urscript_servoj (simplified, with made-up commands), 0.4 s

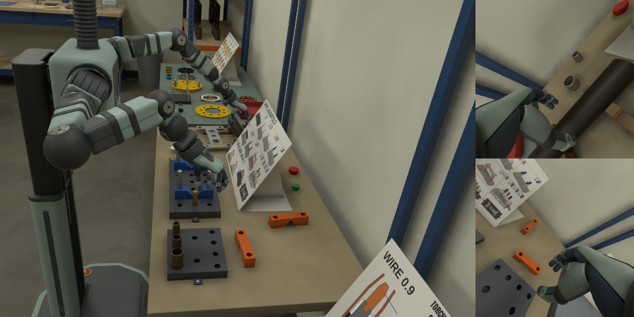R joints 149 94 46 132 75 17 -52, 402 -373 234, 0 0 -100, 100 -6 0, 37, tips 12 14 104, 20 64 105, 6 64 105, -9 34 55. L joints 104 32 3 62 -7 -6 -26, 625 432 85, 0 0 -100, -100 -8 0, 59, tips 12 -3 104, 20 -75 105, 6 -75 105, -8 -34 55. Torso joints 819. Base. Camera 288 -1288 808, 17 87 -46, 98 -15 8
right: servoj([2.5997, 1.6482, 0.8033, 2.2960, 1.3168, 0.3044, -0.8993])
right: rq_move(138)
right: set_thumb([0.012, 0.014, 0.104])
right: set_index([0.020, 0.064, 0.105])
right: set_middle([0.006, 0.064, 0.105])
right: set_ring([-0.009, 0.034, 0.055])
left: servoj([1.8174, 0.5557, 0.0439, 1.0880, -0.1228, -0.1123, -0.4511])
left: rq_move(68)
left: set_thumb([0.012, -0.003, 0.104])
left: set_index([0.020, -0.075, 0.105])
left: set_middle([0.006, -0.075, 0.105])
left: set_ring([-0.008, -0.034, 0.055])
set_torso([0.819])
set_base([0.000, 0.000, 0.0000])

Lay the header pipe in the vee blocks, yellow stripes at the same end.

right: servoj([2.6104, 1.6074, 0.8218, 2.2011, 1.4360, 0.3781, -0.6716])
right: rq_move(137)
right: set_thumb([0.013, 0.014, 0.104])
right: set_index([0.020, 0.065, 0.105])
right: set_ring([-0.008, 0.034, 0.055])
left: set_middle([0.005, -0.075, 0.105])
set_base([0.000, 0.000, -0.0003])
